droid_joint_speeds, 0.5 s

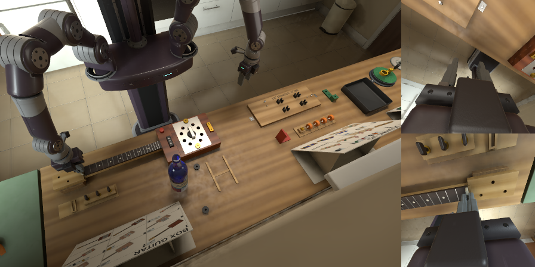R joints 35 31 37 89 1 22 -36, 373 -404 99, 1 0 -100, 0 -100 0, 5. L joints 51 10 35 110 0 25 -31, 254 430 184, -1 0 -100, 34 -94 0, 46. Torso joints 733. Base. Camera 845 -111 948, -44 24 -86, 41 91 5

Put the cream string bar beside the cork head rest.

[-0.01, 0.04, 0.02, -0.02, 0.00, -0.04, 0.01, 1.00, 0.00, 0.00, 0.00, 0.00, 0.00, 0.00, 0.00, 0.51, 0.000, 0.000, 0.000, 0.000]
